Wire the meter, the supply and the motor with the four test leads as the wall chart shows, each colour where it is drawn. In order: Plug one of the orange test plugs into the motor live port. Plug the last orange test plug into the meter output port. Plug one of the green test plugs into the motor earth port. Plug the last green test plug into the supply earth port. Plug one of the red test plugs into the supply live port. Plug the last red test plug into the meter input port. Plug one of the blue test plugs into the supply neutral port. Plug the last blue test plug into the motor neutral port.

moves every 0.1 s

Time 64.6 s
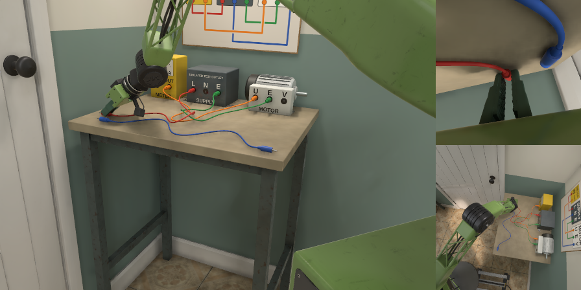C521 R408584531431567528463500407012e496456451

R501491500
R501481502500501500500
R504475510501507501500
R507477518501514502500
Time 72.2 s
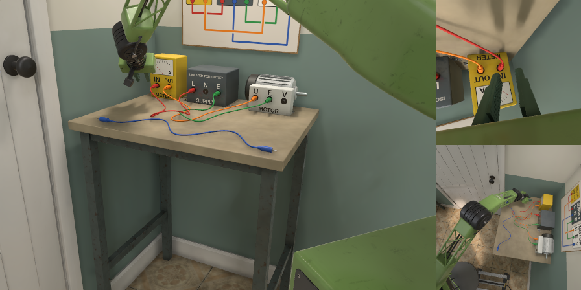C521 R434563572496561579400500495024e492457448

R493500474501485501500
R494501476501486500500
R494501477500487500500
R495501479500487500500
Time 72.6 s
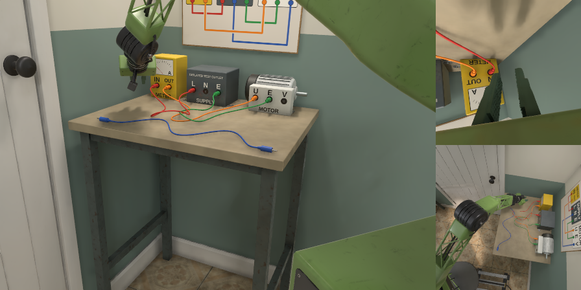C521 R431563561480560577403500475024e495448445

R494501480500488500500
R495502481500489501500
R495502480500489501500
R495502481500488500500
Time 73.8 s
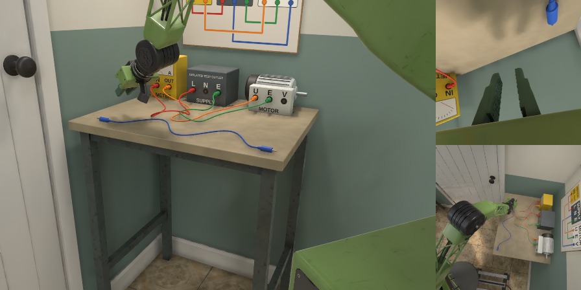C521 R422568532441560554432500426024e501438441

R493508467499482499500
R493509468499482499500
R494508471499483499500
R496507478499487499500
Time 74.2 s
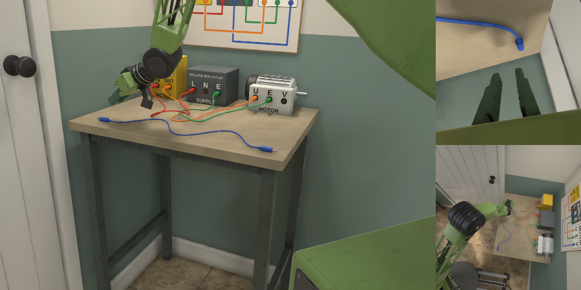C521 R419571519431561538453500412024e502438441

R497505485499491500500
R498503493
hold
hold
hold
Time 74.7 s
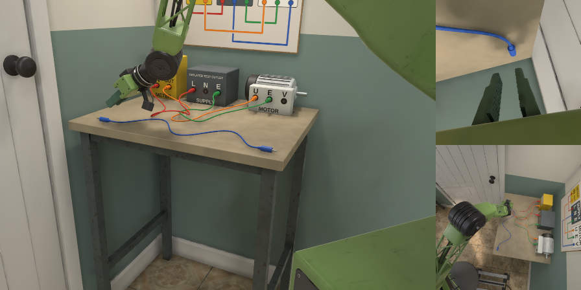C521 R418572516428561533457499410024e502438442

R493506499500499498500
R487513498499499496500
R483521498498499495500
R485523498499499496500
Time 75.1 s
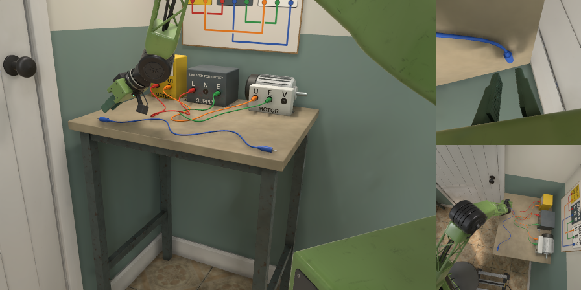C521 R414577516431565531459500409024e498442442

R490522498
R496516499500500499500
R501508500
hold
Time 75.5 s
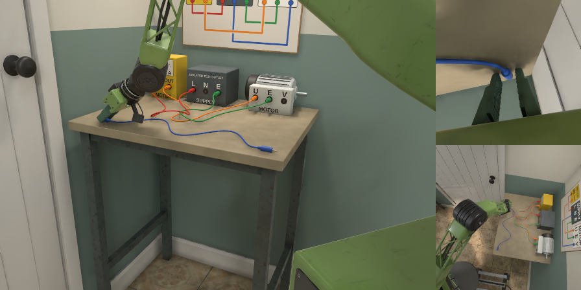C521 R411584516432567531459500409024e494447444

hold
R500500501500500500476
hold
hold
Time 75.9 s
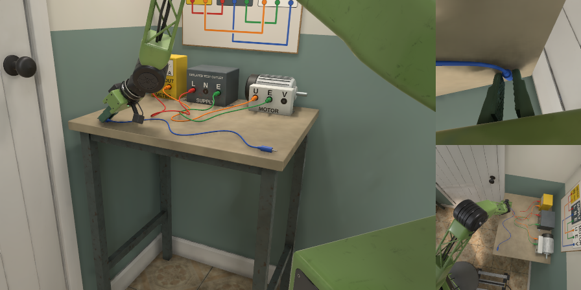C521 R411584516432567530459500409013e495447444

hold
hold
hold
hold
hold
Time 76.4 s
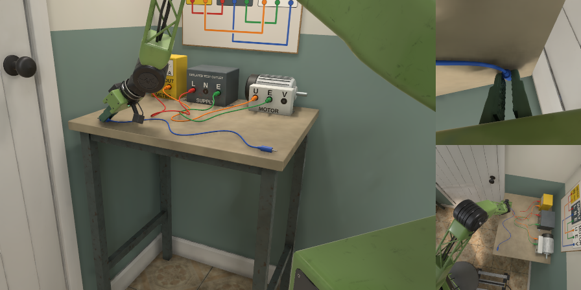C521 R411584516432567530459500409012e495447444

R500491500
R502482501500502500500
R511476508500507501500
R519477517501513502500
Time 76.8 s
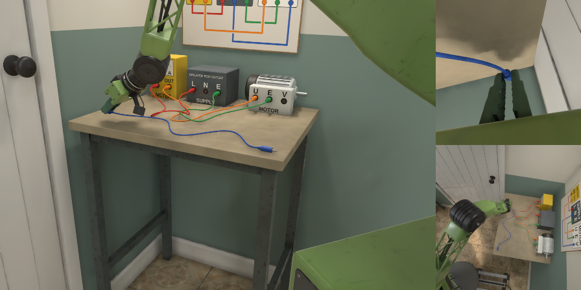C521 R415577518434566535453500412012e497442442

R525480523501516503500
R528485523502518502500
R529488524502518502500
R528489523502518502500
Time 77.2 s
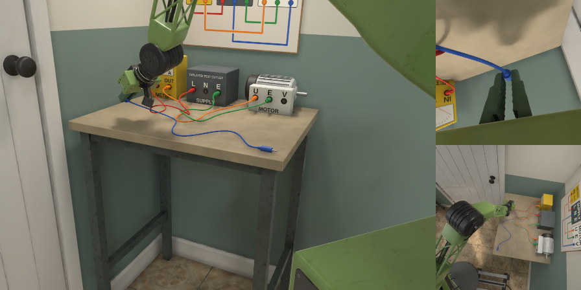C521 R425571526441563551434500425012e502436440

R528491524501518501500
R528492523501518500500
R529492523501519500500
R528493523501519500500
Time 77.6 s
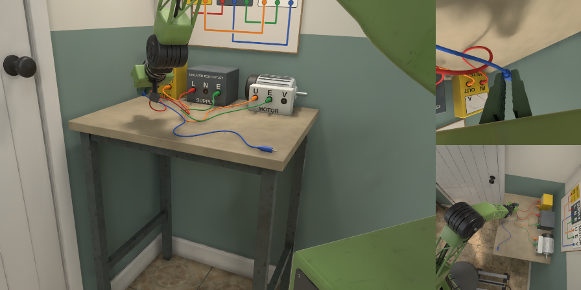C521 R440567537459562567415499448012e504434440

R528494522501518500500
R529495522501518500500
R529495522501518499500
R530496523500519499500
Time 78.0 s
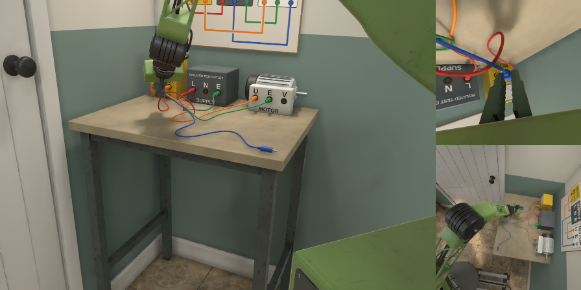C521 R453564546478561576404500472012e506433441

R531497523499519500500
R531498523499519500500
R530499522499519499500
R530500521499519499500
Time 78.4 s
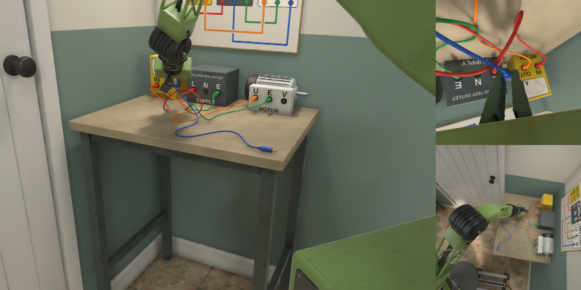C521 R465564554497563578400500497012e507435443

R530500521498519499500
R530500521498519500500
R529502520498519500500
R528503519498517500500
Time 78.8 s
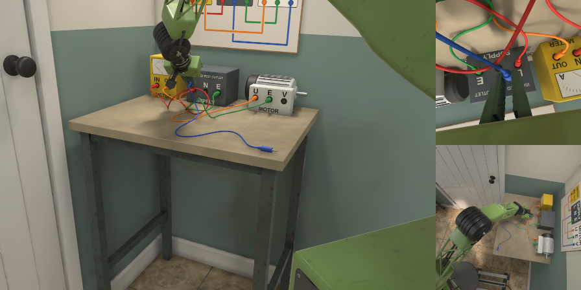C521 R480564564521565573404500528012e509440448

R522502515498514500500
R515501510498510500500
R508501505499505500500
hold
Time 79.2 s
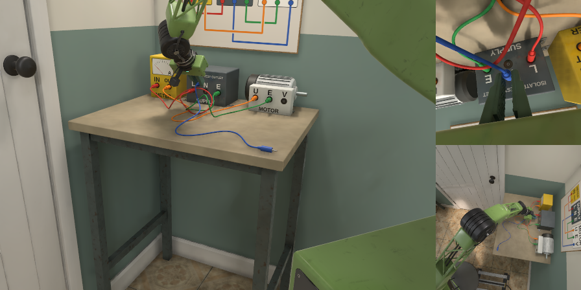C521 R486565567529567568408500539012e510443452

R501500501
hold
hold
hold
R500507500
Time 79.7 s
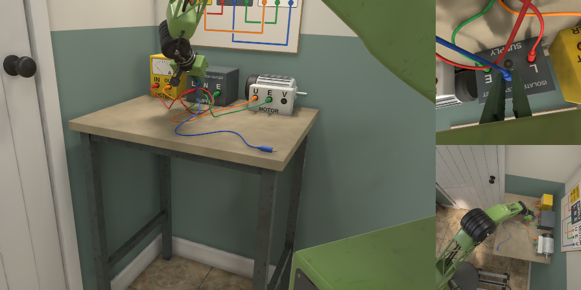C521 R486565568529567568408500539012e510444452

R501516501
R502521504501501500500
R503520507
R503513508
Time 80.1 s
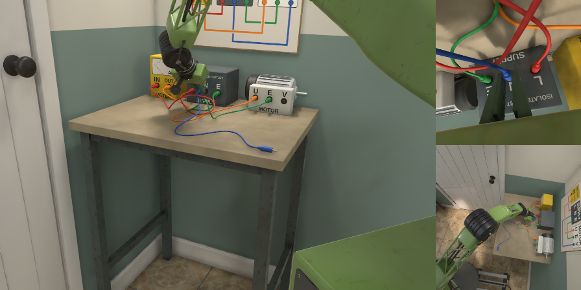C521 R487573569530567568409500540012e509449455

R503504508
R502499506
R502500506
R502501507
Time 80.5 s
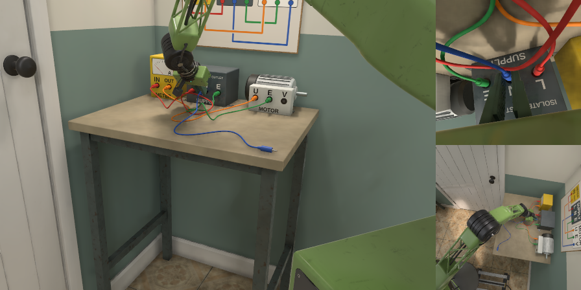C521 R488574572530566568408500540012e510451457

R503500508
R503500509
R503500510
R503500510
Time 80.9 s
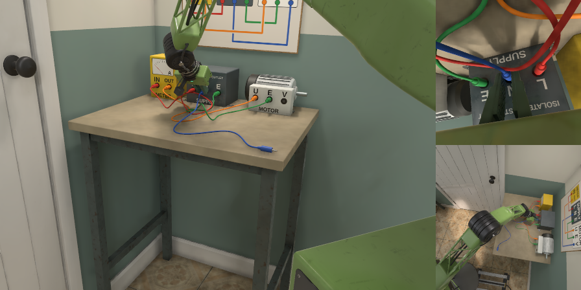C521 R489574574530567568409500541012e511452458

R504500512
hold
hold
hold
hold
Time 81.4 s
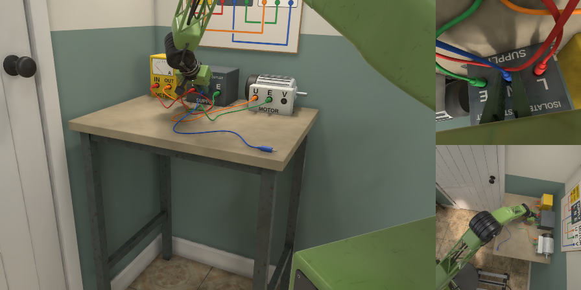C521 R489574575530567567408500540012e511453459

R501499503
R499499499
hold
hold
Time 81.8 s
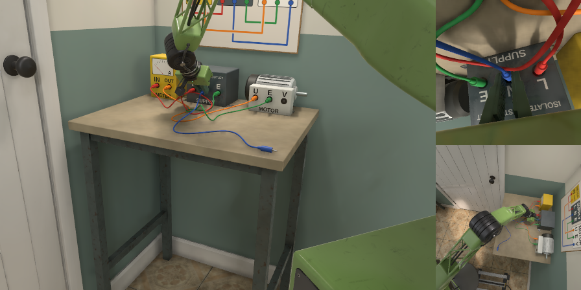C521 R489574575530567568408500540012e511452458

R501499500500500500512
hold
hold
hold
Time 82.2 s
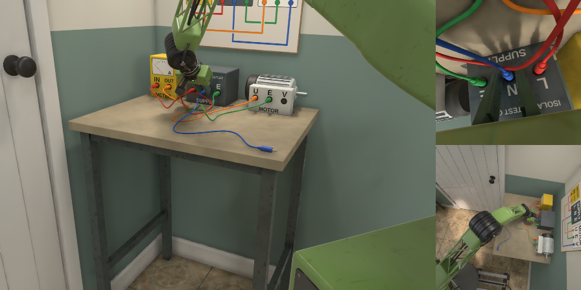C521 R489574575530567568408500540024e511452458

hold
hold
R499492497
R499483492500501500500
R505479479501507499500
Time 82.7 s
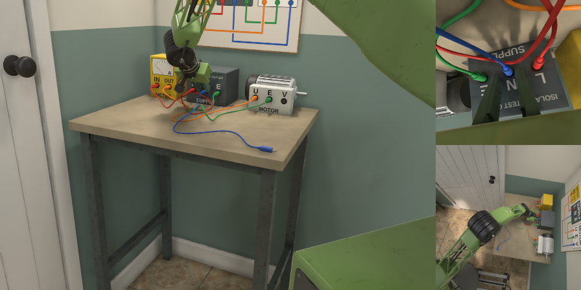C521 R489570573530567568408500540024e511449456

R512482467502513499500
R516487460502516499500
R520492457502518498500
R521497456502519498500
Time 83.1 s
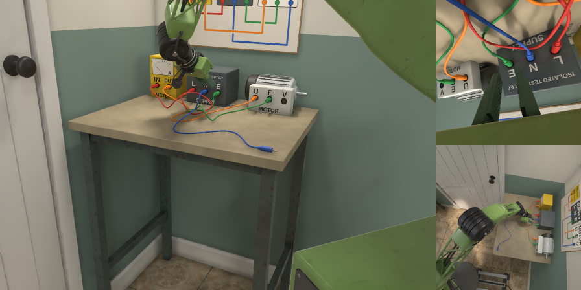C521 R495564557545564562419499559024e509441449

R521497455502520498500
R521497455501520498500
R521499455501520498500
R521500454501520498500
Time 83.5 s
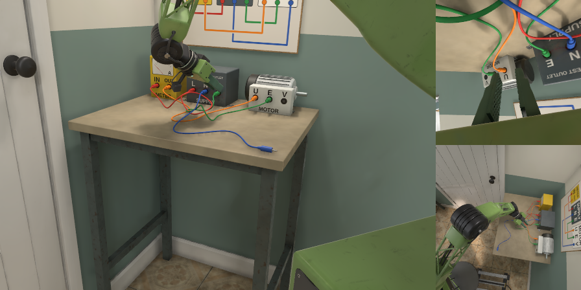C521 R502563540561562550436499577024e506437444

R520501454500520498500
R520502454500520498500
R520502454500521499500
R520503454500521499500
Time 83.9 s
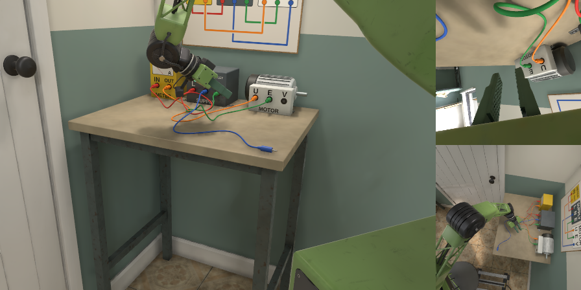C521 R511563518575560529465499594024e504435441

R520503454499520499500
R519505454499520499500
R519505453499520500500
R518507453499520501500
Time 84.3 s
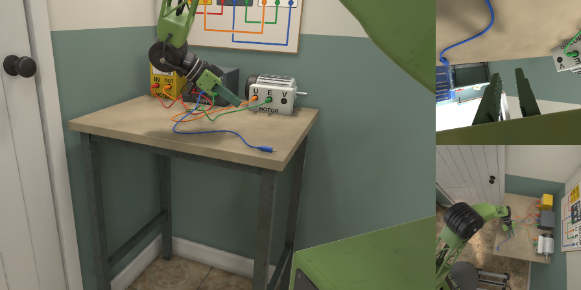C521 R518565500580559509489499599024e505433440

R519508453499520501500
R518509453500520500500
R518509454500520501500
R517509456499520502500
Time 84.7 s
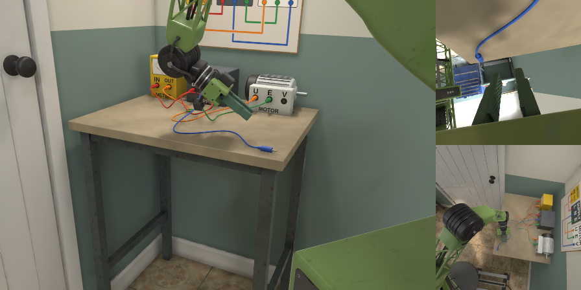C521 R526569477578560484521499598024e508430440

R516508460499518502500
R511507470500514501500
R507505480500509500500
R503503490500505500500
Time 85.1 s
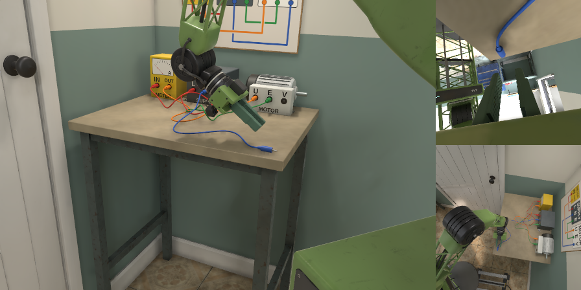C521 R530572464572561469540499592024e512429441

hold
hold
hold
R505508498500500502500
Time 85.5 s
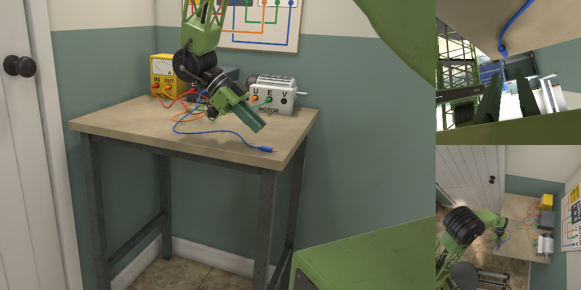C521 R530572463572562467542499591024e512429441

R509515496501500504500
R510521496502499505500
R508523496502499504500
R505521497
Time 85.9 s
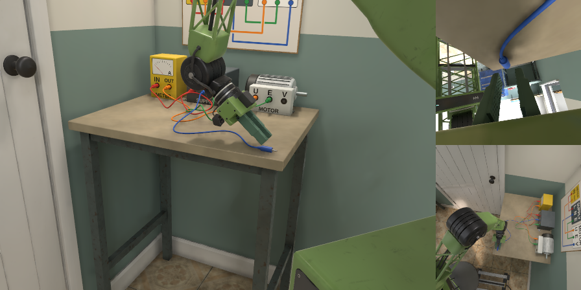C521 R534579461569566469541500591024e513431444

R501515499500500501500
R500508500
R500503500
hold
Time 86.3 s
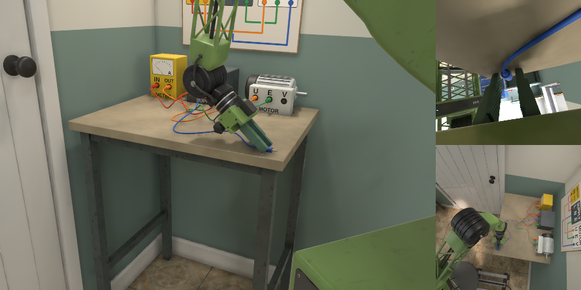C521 R535584461568567469541500591024e513434446

R500500500500500500476
R500500500
hold
hold
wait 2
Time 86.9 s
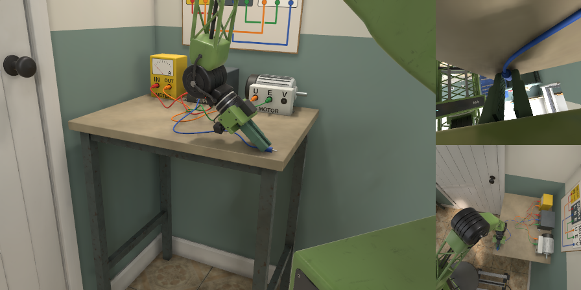C521 R535584461568567469541500591013e513434446

hold
hold
hold
hold
R500490500
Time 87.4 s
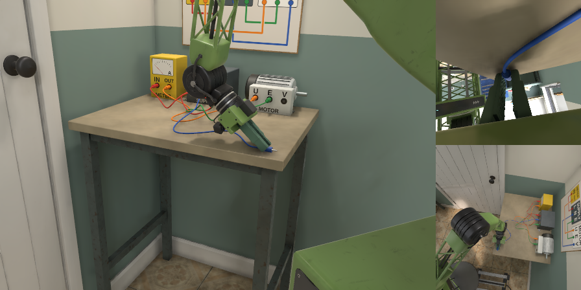C521 R535584461568567469541500591012e513434446

R501481502500499500500
R503476512500493499500
R506478524499487498500
R507481530499483497500
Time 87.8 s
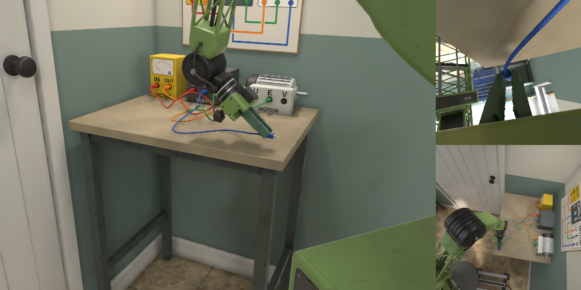C521 R536575466571566476532501595012e515428442

R508485532500481497500
R507488533500480497500
R508489534500481497500
R507490534501481498500
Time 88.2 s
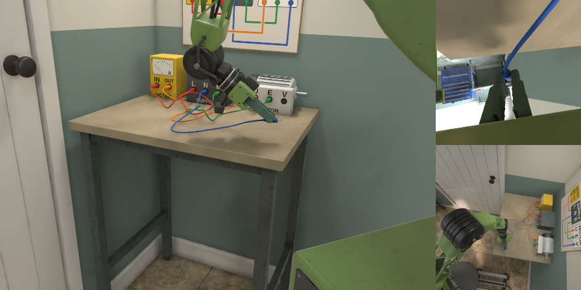C521 R540570480578563496505501600012e516425440

R507492534501480498500
R507492533501480499500
R507494534501480499500
R506494534500480500500
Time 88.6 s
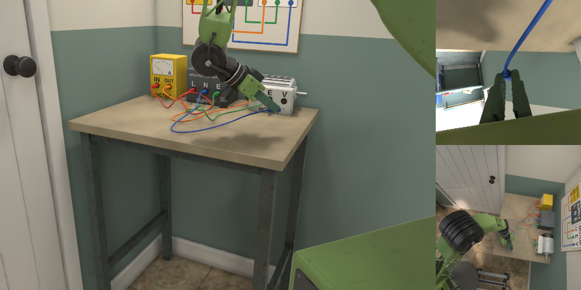C521 R544566494577561519476500597012e520423440

R505495533500481500500
R506496533500481500500
R506497533500480501500
R505498533500480502500
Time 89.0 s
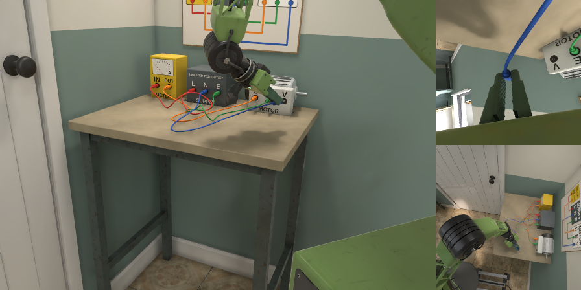C521 R547564508568561539450501586012e526420440

R505499532500480502500
R505500532499480501500
R505500532499481501500
R504501532499481502500
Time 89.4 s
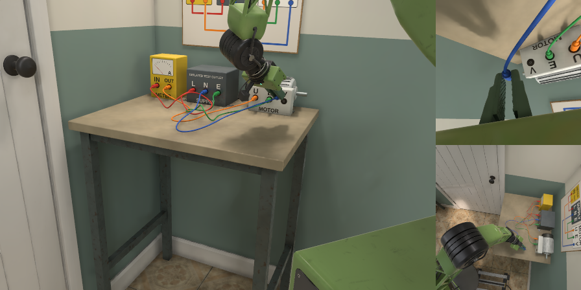C521 R549564522554563556427501569012e534419443

R504502532498481502500
R504502530498481502500
R504502527498483502500
R503502520498487502500
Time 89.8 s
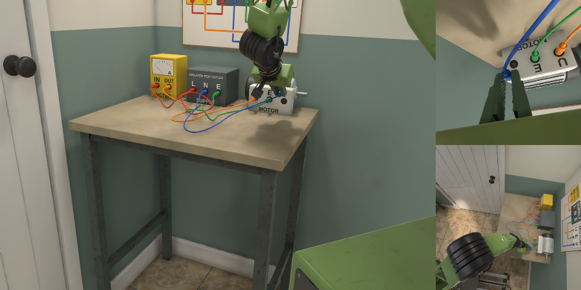C521 R551564534538566565413501550012e545418446

R501502513499491501500
R501501506
hold
hold
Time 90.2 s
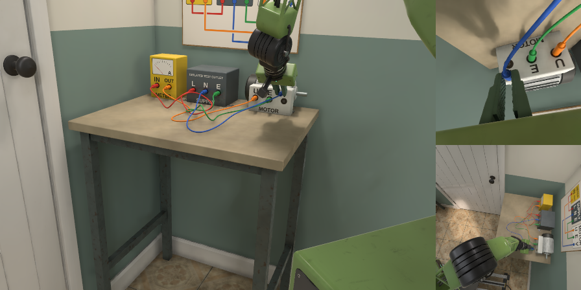C521 R552565539530567568408500540012e548419448

R500508501500499500500
R500516502
R501521504
R503520506500499500500
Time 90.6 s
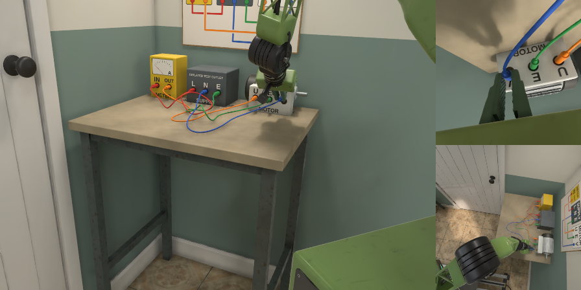C521 R552569539529567568408500539012e547423451

R503512507
R503504507
R503499507
R503500507
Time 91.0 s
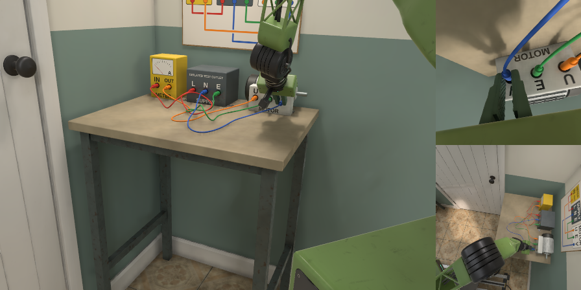C521 R554574543529567568408500539012e549426454

R503500507
R503500507
R503500509
R503500510
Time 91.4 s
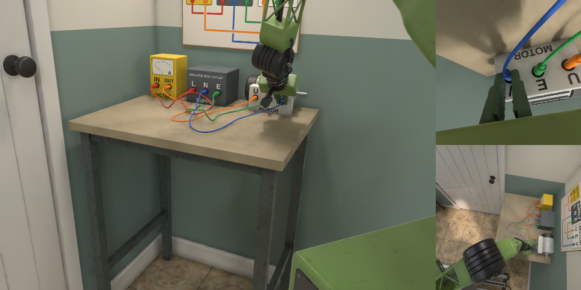C521 R555574545529567568408500539012e550426455

R503500510
R504500511
R503500508
hold
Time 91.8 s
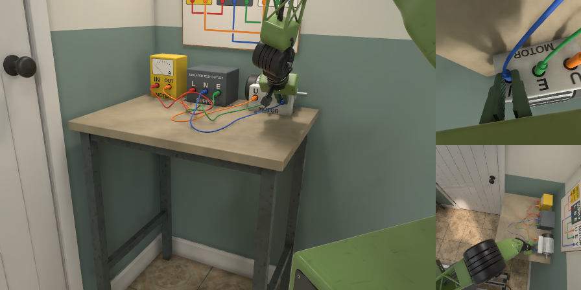C521 R556574546529568567408500539012e550427455

hold
R500499504
R499499500
R499499499
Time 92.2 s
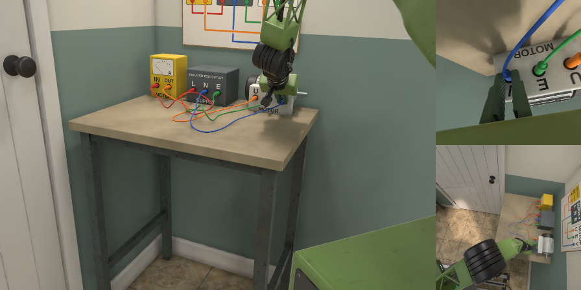C521 R556574546529567568408500539012e550427455

hold
R500500499501500500500
hold
hold
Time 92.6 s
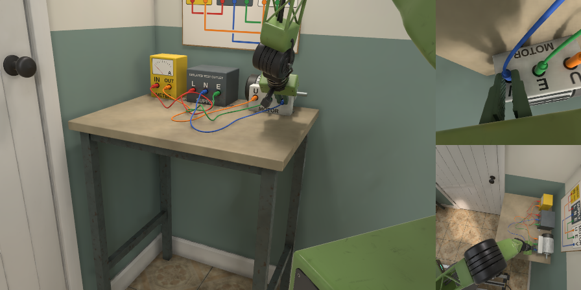C521 R556574546529566569408500539012e550427456

R500500499500500500512
hold
hold
hold
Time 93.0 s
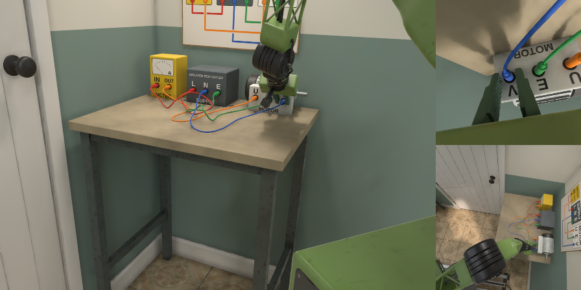C521 R556574546529566569408500539024e550427456

hold
hold
R499491498
R496482494
R486475485501496500500
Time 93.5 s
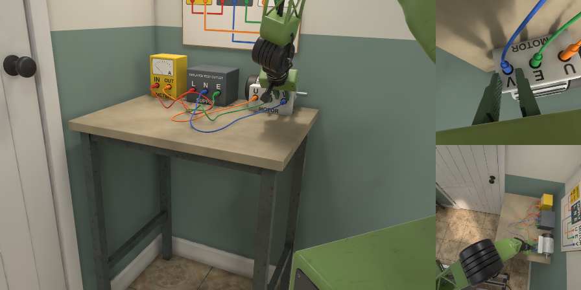C521 R554569544528566569407500538024e550424453

R474475477502491499540
R465475471504487499540
R461478469505486499540
R461481470505486499540
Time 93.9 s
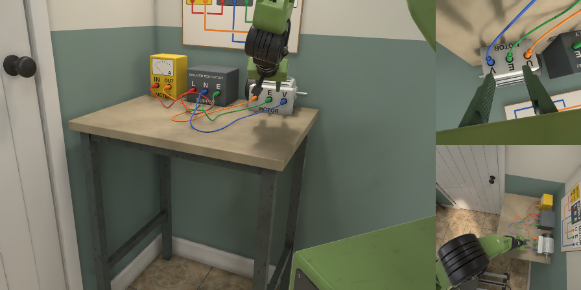C521 R538558532516561577402500520054e545414442

R464482472505487499540
R474486479503490500540
R482492487502493500528
R492496494
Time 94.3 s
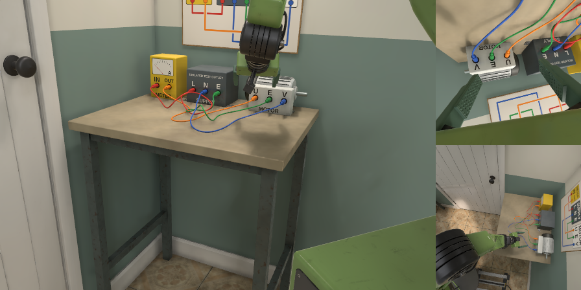C521 R528553524505557582400500507103e540409435

hold
hold
hold
hold
